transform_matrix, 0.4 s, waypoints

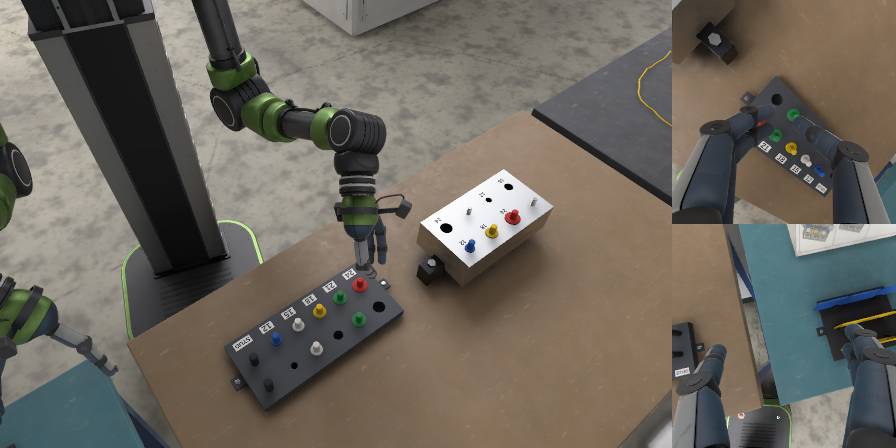R 645 -137 204, 53 2 -85, 14 -99 6, 126, tips 0 -75 146, 12 74 147, -12 74 147. L 564 381 143, 33 12 -94, 80 -56 21, 19, tips 0 18 145, 12 -17 146, -12 -18 147. Base. Camera 1017 153 896, -58 20 -79, 33 94 0
right matrix: 0.836 0.136 0.532 0.645 0.149 -0.989 0.019 -0.137 0.528 0.064 -0.847 0.204; gripper: 0.126; thumb: 0.000 -0.075 0.146; index: 0.012 0.074 0.147; middle: -0.012 0.074 0.147
left matrix: 0.498 0.804 0.326 0.564 0.821 -0.558 0.122 0.381 0.280 0.207 -0.937 0.143; gripper: 0.019; thumb: 0.000 0.018 0.145; index: 0.012 -0.017 0.146; middle: -0.012 -0.018 0.147
base: 0.000 0.000 0.000

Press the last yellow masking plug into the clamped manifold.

right matrix: 0.836 0.136 0.531 0.645 0.149 -0.989 0.019 -0.137 0.528 0.064 -0.847 0.204
left matrix: 0.547 0.837 0.021 0.563 0.837 -0.547 0.003 0.280 0.014 0.015 -1.000 0.090; index: 0.012 -0.018 0.146
